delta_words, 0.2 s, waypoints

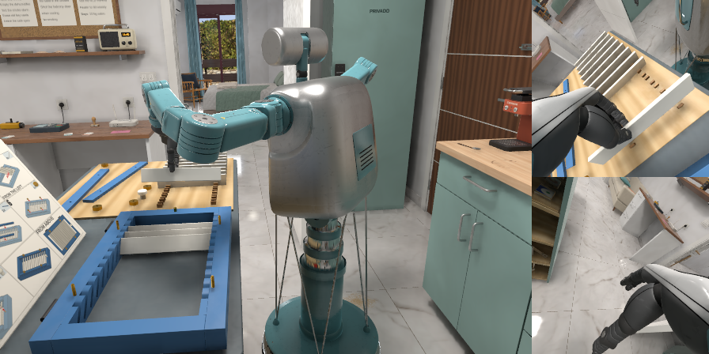R 187 545 1702, 7 100 -4, -84 8 54, 96, tips 15 -12 123, 21 106 124, 4 106 125. L -283 336 1062, 2 94 -34, 7 -34 -94, 3, tips 15 -37 124, 20 -55 125, 4 -55 125. Base. Camera 1340, -1 33 94, 100 2 0

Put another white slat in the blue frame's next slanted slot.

R right 0 L right 1 down 2 near 53 tipnear 10 tipright 1 close 3t502485494i500511496m500504498 B500500500
